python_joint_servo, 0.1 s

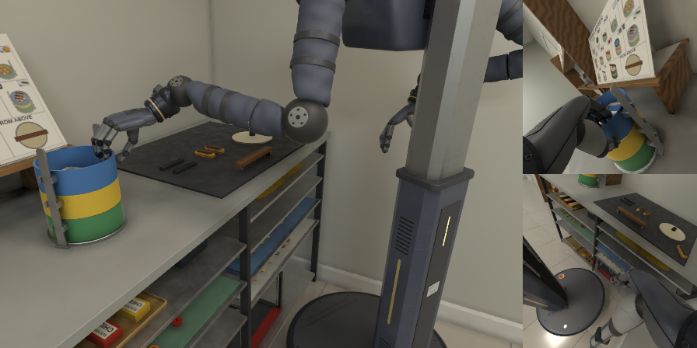R joints -52 30 1 129 49 -63 -34, 118 -201 879, -38 7 -92, 63 74 -21, 96, tips 15 -12 123, 21 106 124, 4 106 125, -13 107 122, -28 104 102. L joints -17 15 35 106 -30 -67 67, 294 645 956, 6 39 -92, -4 -92 -40, 22, tips 15 -28 124, 21 -65 126, 4 -65 125, -13 -66 122, -28 -68 109. Torso joints 868. Base. Camera -576 800 1253, 77 -51 -39, -55 -84 0
right.servo_j([-0.909, 0.521, 0.011, 2.260, 0.863, -1.098, -0.589])
right.gripper.move(0.096)
right.move_thumb(0.015, -0.012, 0.123)
right.move_index(0.021, 0.106, 0.124)
right.move_middle(0.004, 0.106, 0.125)
right.move_ring(-0.013, 0.107, 0.122)
right.move_little(-0.028, 0.104, 0.102)
left.servo_j([-0.297, 0.264, 0.612, 1.849, -0.527, -1.176, 1.164])
left.gripper.move(0.022)
left.move_thumb(0.015, -0.028, 0.124)
left.move_index(0.021, -0.065, 0.126)
left.move_middle(0.004, -0.065, 0.125)
left.move_ring(-0.013, -0.066, 0.122)
left.move_little(-0.028, -0.068, 0.109)
torso.move(0.868)
base.move(0.000, 0.000, 0.000)

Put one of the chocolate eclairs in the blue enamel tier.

left.servo_j([-0.296, 0.274, 0.627, 1.895, -0.501, -1.217, 1.125])
left.move_index(0.021, -0.066, 0.125)
left.move_little(-0.028, -0.069, 0.109)
